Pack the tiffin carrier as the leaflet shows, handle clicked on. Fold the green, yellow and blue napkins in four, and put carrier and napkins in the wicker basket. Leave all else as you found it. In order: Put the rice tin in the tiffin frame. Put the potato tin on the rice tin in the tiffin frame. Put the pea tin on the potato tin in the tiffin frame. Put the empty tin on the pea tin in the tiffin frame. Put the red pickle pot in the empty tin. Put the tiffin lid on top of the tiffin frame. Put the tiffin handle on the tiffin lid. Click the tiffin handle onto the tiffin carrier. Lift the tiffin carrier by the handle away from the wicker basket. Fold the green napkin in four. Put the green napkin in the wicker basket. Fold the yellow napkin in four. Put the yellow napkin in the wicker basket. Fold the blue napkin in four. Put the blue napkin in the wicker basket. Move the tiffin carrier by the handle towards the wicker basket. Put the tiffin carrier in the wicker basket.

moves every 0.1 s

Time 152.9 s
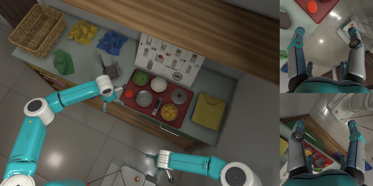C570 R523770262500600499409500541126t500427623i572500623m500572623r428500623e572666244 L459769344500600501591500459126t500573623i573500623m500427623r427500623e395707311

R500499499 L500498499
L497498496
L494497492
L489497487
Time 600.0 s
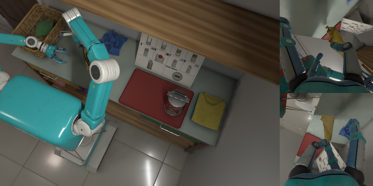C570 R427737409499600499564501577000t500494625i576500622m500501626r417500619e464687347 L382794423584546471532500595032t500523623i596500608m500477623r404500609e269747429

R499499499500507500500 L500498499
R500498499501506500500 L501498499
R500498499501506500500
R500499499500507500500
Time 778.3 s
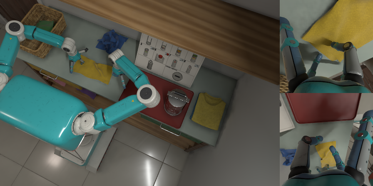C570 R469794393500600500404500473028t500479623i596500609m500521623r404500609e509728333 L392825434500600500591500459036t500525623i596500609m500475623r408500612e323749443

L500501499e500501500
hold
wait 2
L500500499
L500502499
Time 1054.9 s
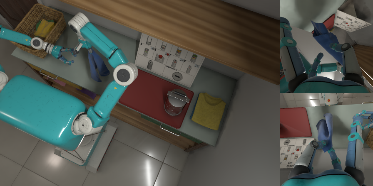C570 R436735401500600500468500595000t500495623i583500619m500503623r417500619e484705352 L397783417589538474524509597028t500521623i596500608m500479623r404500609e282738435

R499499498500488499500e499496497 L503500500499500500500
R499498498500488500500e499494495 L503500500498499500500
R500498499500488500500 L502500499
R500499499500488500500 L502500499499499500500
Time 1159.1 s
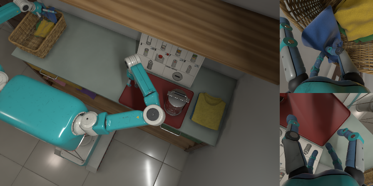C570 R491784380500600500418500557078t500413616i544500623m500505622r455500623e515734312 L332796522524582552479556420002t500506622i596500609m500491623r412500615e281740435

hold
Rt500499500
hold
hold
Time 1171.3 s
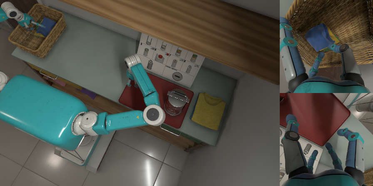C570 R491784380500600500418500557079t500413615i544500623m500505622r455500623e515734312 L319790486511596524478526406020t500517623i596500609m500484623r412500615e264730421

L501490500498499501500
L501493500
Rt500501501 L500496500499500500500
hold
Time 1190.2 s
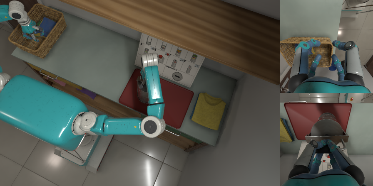C570 R509760368500600500466500594000t500495623i505500627m500505627r496500624e513727299 L346760443499600500535500406046t500530623i529500623m500471623r470500623e277716424

R474494509t501529476r541502457
R474495509t501529476r541502457
R474495509t501529476m500448422r541502457
R474495510t501529476r541502457
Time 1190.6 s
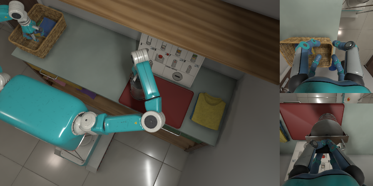C570 R498759373500600500466501594000t500495623i505500627m500505627r496500624e513727305 L346760443499600500535500406046t500530623i529500623m500471623r470500623e277716424

R474495510t501529476r540502457
R474494510t501528476i447500423r540502458
R474494509t501528477r540502458e498496516
R475495509r540502458e497495516
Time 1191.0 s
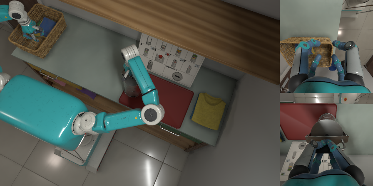C570 R487759378500600500466500594000t500495623i504500627m500505627r496500624e513726313 L346760443499600500535500406046t500530623i529500623m500471623r470500623e277716424

R475495509t501528477r540502459e497496517
R474495509t501528477m500448421r540502459e496496519
R474495510t501528477r540502459e495496520
R474495510t501528477i447500422r540502459e495497520
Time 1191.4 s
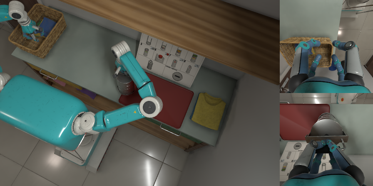C570 R477759382500600499466501594000t500495623i504500627m500505627r496500624e511724322 L346760443499600500535500406046t500530623i529500623m500471623r470500623e277716424

R475495511t501528477r540502459e494497521
R475495511t501528477m500448420r540502459e493496521
R475496511r540502460e492496521
R475495510t501528478r540502460e491496521
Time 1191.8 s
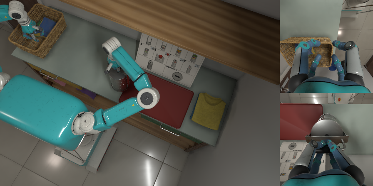C570 R466760388500600499466501594000t500495623i504500627m500505627r496500624e508723331 L346760443499600500535500406046t500530623i529500623m500471623r470500623e277716425

R475495510t501528478r540502460e490497521
R475495511t501528478i448500421r540502460e489496520
R475495511501500501500t501528478r540502460e488496520
R475495511t501528477r540502460e488496520
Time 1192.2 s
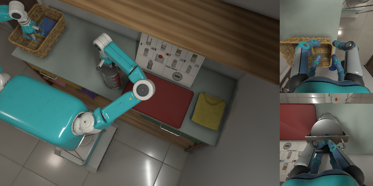C570 R456760393500600500466500594000t500495623i504500627m500505627r496500624e503722341 L346760443499600500535500406046t500530623i529500623m500471623r470500623e277716424

R475496510t501528477r540502460e486496521
R475496510r540502461e485496520
R475495510t501528478r539502461e484496520
R475495510t501528478r539502461e483495519
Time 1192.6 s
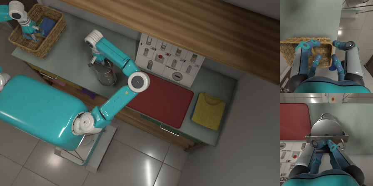C570 R445760398500600500466500594000t500495623i504500627m500505627r496500624e497720350 L346760443499600500535500406046t500530623i529500623m500471623r470500623e277716424

R475495510t501528478r539502461
R475495510t501528478r539502461
R475495511t501528478r539502461
R476496511i448500421r539502461
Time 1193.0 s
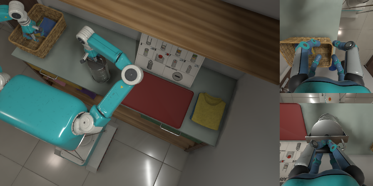C570 R435760404500600500466500594000t500495623i504500627m500505627r495500624e490719358 L346760443499600500535500406046t500530623i529500623m500471623r470500623e277716424

R475495510r539502461
R475495510r539502461
R475496510r539502461
R476498510r539502461
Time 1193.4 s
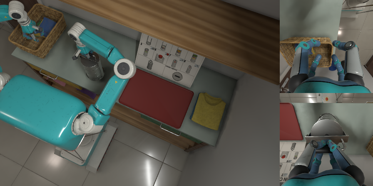C570 R424760409500600499466500594000t500495623i504500627m500505627r495500624e481719365 L346760443499600500535500406046t500530623i529500623m500471623r470500623e277716424

R476500510501500500500r539502461
R477502509r539502461e479499512
R478503508r539502461e481499510
R481503507r539502461e484501509
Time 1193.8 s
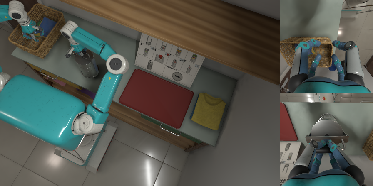C570 R415763414500600500466500594000t500495623i504500627m500505627r495500624e472719371 L346760443499600500535500406046t500530623i529500623m500471623r470500623e277716424

R485502505r539502461e487501507
R490501503r539502461
R493498501r539502461
R496496500r539502461
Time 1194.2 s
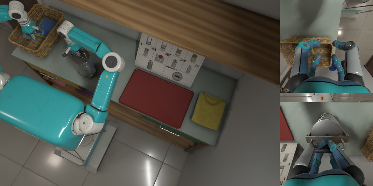C570 R410766416500600500466500594000t500495623i504500627m500505627r495500624e468720373 L346760443499600500535500406046t500530623i529500623m500471623r470500623e277716424

Rr539502461
Rr539502461
Rr539502461
Rr539502461
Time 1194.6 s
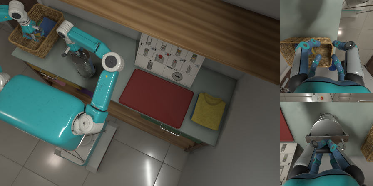C570 R409766416500600500466500594000t500495623i504500627m500505627r495500624e468720374 L346760443499600500535500406046t500530623i529500623m500471623r470500623e277716424

R500495498r539502461
R501495498r539502461
Rr539502461
Rr539502461
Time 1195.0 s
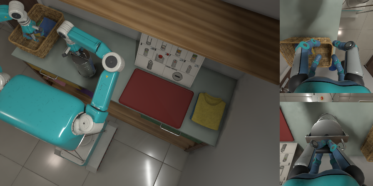C570 R410766416500600500466500594000t500495623i504500627m500505627r495500624e468720373 L346760443499600500535500406046t500530623i529500623m500471623r470500623e277716424

Rr539502461
Rr539502461
Rr539502461
Rr539502461
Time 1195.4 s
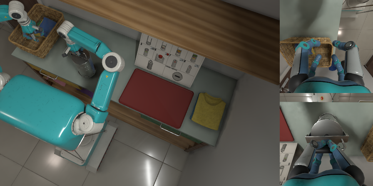C570 R410766416500600500466500594000t500495623i504500627m500505627r495500624e468720373 L346760443499600500535500406046t500530623i529500623m500471623r470500623e277716424

Rr539502461
Rr539502461
Rr539502461
Rr539502461
